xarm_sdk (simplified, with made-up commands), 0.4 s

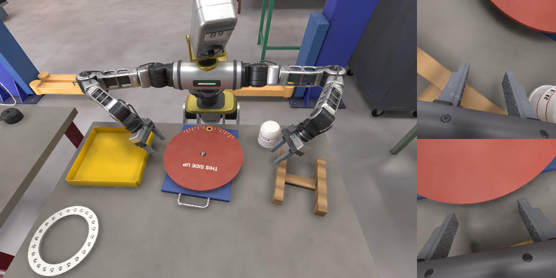R 330 -196 64, 6 52 -85, 99 -12 0, 80. L 379 277 82, 14 -58 -81, -98 -20 -2, 45. Base. Camera 881 71 762, -65 -6 -76, -6 100 -4
right.set_servo_cartesian([330.3, -196.3, 63.6, 179.9, -31.5, 83.4])
right.set_gripper_position(618)
left.set_servo_cartesian([379.1, 277.2, 82.5, -178.4, -36.3, -79.2])
left.set_gripper_position(348)
base.move(0.0, 0.0, 0.0)

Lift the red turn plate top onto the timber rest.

right.set_servo_cartesian([330.3, -196.4, 63.7, 179.9, -31.5, 83.4])
left.set_servo_cartesian([377.3, 192.0, 76.7, -179.3, -32.6, -93.9])
base.move(-0.1, 0.0, 0.0)
